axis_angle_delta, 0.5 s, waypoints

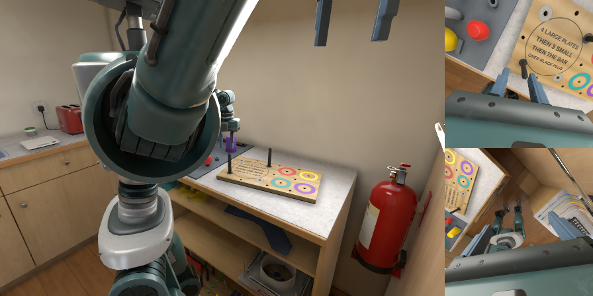R 361 -209 1374, 0 0 -100, 0 -100 0, 110. L 326 340 989, 0 0 -100, 82 -57 0, 38. Base. Camera 53 -533 1341, 26 89 -37, 96 -29 -2

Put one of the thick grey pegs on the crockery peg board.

right position: 0.0 0.0 0.0
left position: -5.5 17.4 -1.7; rotation: -0.02 0.00 1.00 15.2
base: 0.0 0.0 0.0
